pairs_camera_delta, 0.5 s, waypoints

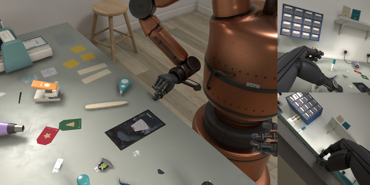R 66 19 1008, -55 82 -12, -38 -38 -84, 0, tips 14 37 102, 13 55 105, 6 37 58, -9 34 51. L 268 85 614, -82 -4 57, 57 -18 80, 81, tips 13 10 103, 18 -89 104, 3 -89 105, -11 -90 102. Camera 643, 0 -78 -63

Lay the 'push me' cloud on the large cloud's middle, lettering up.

R: position x=+1 y=-1 z=+0 rotation rx=+0.1 ry=+0.0 rz=-0.1 thumb thumb_x=+0 thumb_y=+1 thumb_z=+0 index index_x=+1 index_y=-6 index_z=-2 middle middle_x=+0 middle_y=+0 middle_z=-1 ring ring_x=+0 ring_y=+0 ring_z=+0 | L: position x=+0 y=+0 z=+0
